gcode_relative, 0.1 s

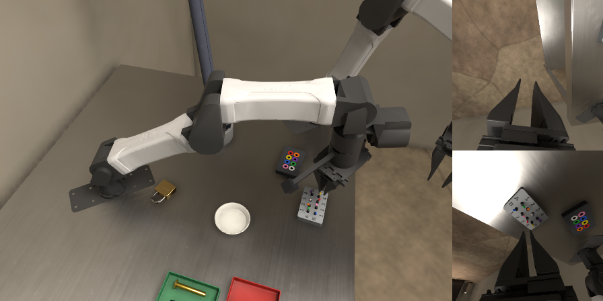R 312 127 68, -6 21 -98, -97 -24 0, 10. L 410 331 113, 3 -5 -100, -90 -43 -1, 26. Camera 588 -235 663, -59 27 -76, 42 91 0

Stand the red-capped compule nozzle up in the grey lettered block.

T1 G91 G1 X-1.2 Y-2.1 Z-0.9 A-0.6 B0.4 C0.0 S29.8
